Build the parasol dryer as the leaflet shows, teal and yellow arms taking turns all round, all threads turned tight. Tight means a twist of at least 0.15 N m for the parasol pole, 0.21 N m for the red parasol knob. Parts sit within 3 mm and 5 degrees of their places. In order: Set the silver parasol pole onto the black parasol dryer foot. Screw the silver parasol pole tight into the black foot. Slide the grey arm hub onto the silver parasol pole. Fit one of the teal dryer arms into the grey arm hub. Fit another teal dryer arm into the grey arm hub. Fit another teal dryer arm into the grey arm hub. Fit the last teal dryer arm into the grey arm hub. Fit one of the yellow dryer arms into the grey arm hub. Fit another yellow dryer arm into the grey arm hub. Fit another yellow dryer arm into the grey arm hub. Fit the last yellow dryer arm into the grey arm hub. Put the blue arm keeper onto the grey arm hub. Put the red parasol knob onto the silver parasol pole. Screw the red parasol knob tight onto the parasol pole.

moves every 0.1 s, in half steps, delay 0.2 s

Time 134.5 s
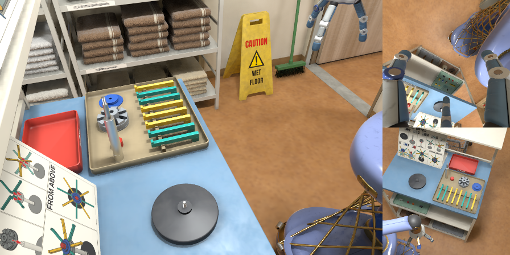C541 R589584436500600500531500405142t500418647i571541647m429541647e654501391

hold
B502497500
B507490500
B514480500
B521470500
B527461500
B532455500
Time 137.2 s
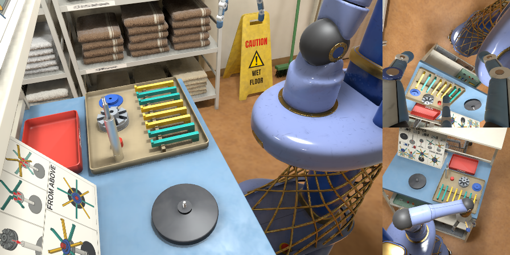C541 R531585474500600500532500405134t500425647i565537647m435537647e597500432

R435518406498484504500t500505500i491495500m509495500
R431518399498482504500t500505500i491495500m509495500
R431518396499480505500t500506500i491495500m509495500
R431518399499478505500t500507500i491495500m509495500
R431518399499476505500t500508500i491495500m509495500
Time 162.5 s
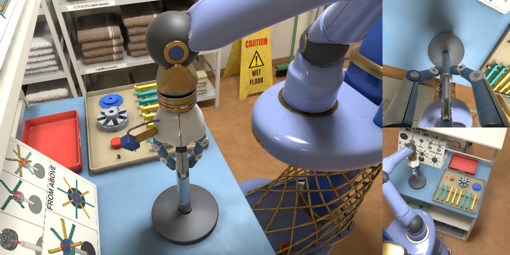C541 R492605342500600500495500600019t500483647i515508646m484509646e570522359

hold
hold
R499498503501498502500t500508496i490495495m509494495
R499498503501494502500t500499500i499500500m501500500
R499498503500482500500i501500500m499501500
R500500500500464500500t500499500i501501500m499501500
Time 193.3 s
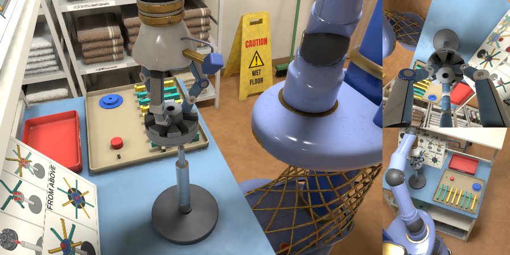C541 R490574345500600499403500474033t500475646i520512646m479512646e562506383

R504534495499500498500
R502530499
R500522500
R501514502
R500506500
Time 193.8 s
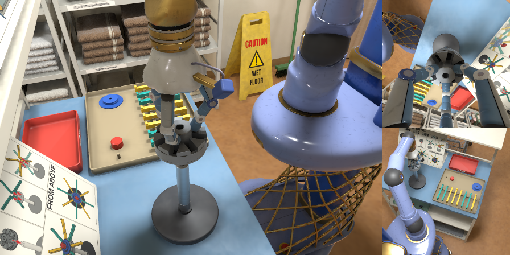C541 R492581342501600499403500474033t500475646i520512646m479512646e562507381

hold
hold
R500506500
R501516502t500517493i479487489m521490490
R499528503
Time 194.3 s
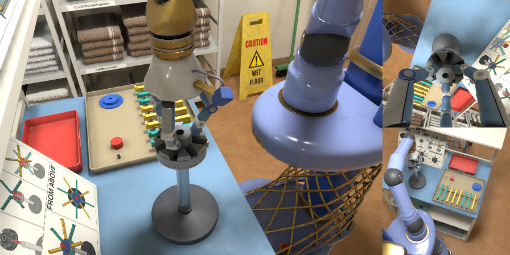C541 R492583342501600499403500474033t500475646i520512646m479512646e562507381

R498534501
R500532500
R500522500
R501512502
R500506500
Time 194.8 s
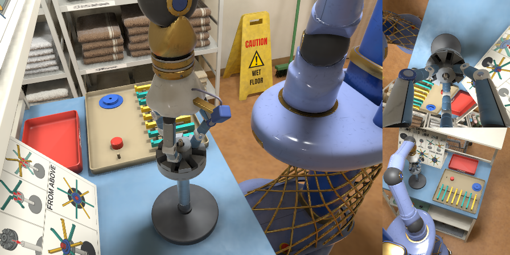C541 R492591342501600499403501474033t500475646i521511647m479513646e562508380

hold
R500500500
hold
Ri478487488m519488490
Rt500512494i483490491m515491493
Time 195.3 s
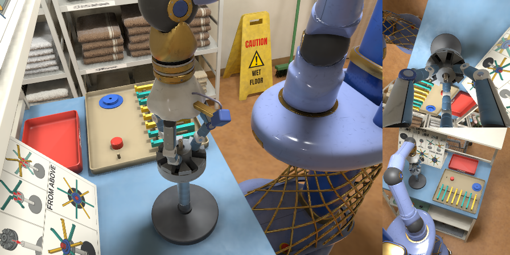C541 R492592342501600499403500474033t500475646i521511647m479513646e561508379

Rt500504498i494496498m505497498
Rt500499500i501500500m500501500
Rt500499500i501501500m499501500
Rt500499500i501501500m499501500
Rt500498500i502501500m499501500
Rt500495500i506504500m495503500
Rt500493500i507504499m493504500
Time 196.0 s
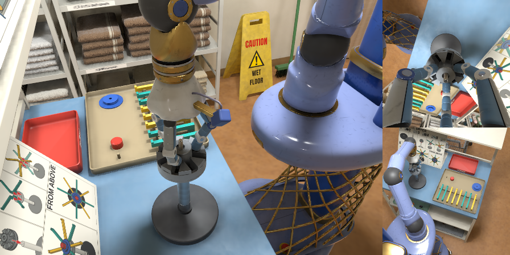C541 R492592342501600499403500474038t500472646i523513647m477514646e561508379

Rt500496500m492504500
Rm493503501
R500498500i501501500
R500488500
R500474500m498501500
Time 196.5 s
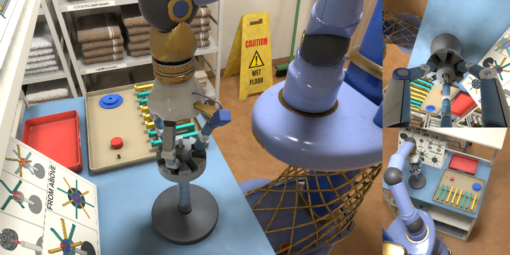C541 R492592342501600499403500474053t500466646i530517646m469518646e561508379

R499450503500496500500m502499500
R498432513500490500500m503499500
R491448547500474500500
R485480584500456500500m502499500e503480545
R484520598500442500500
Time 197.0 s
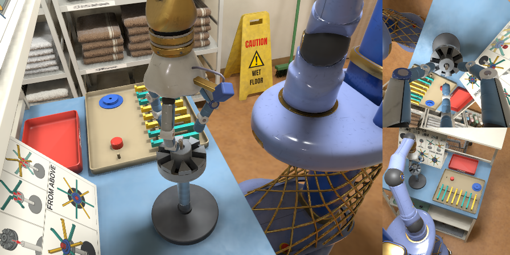C541 R492581344500600499405500469053t500466646i530517646m469518647e562506383

R488546593503436501500
R489562588503432501500
R492568584501428502500
R495574577501428502500
R498576571501428502500
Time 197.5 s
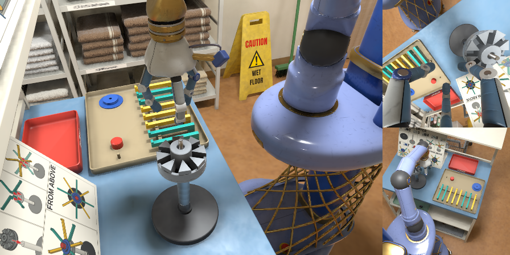C541 R489590369501600499436500423052t500466646i530517646m471517647e561502393

R498578571503428501500
R498582571502430499500
R500584567500436500500
R499582561501442502500
R499572549501452502500e461518493
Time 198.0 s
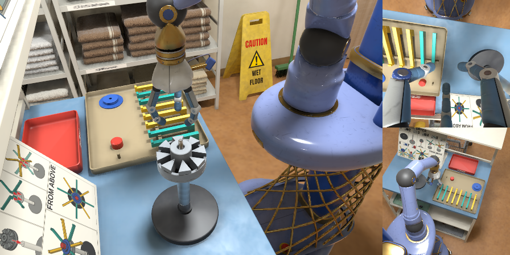C541 R488612387501600500496500400052t500466646i530517646m471517647e555503396

R500560535501466502500e464518491
R502544520501480502500
R501528509500490500500
R499516503500494500500
R498506501
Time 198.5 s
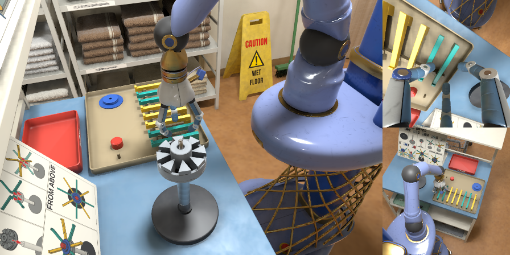C541 R488628397500600500529500404052t500466646i530517646m471517647e545507395

hold
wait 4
R500502500t500504501i496498501m505497500
R500502500500502500500
R501504497t500504500i496498500m505497500
R501508497t500506500i495497500m505497500
